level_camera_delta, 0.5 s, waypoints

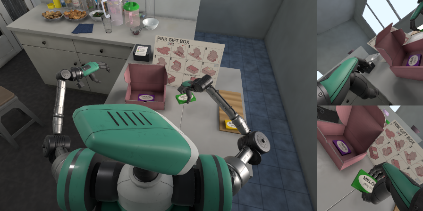R 164 763 708, 0 100 0, -32 0 95, 53, tips 16 12 124, 21 79 125, 4 80 125, -13 80 122, -27 75 109. L -294 711 812, 38 84 38, -60 54 -59, 65, tips 15 -7 124, 21 -87 125, 4 -87 125, -13 -88 122, -27 -88 110. Base. Camera 1672, 2 76 64, 100 -2 0

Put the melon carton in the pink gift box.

R304501527500541500485t500522496i500487498m500493498r500498500l500500500 L500500500500500500501t500500500i500500500m500500500r500500500l500498499 B500500500
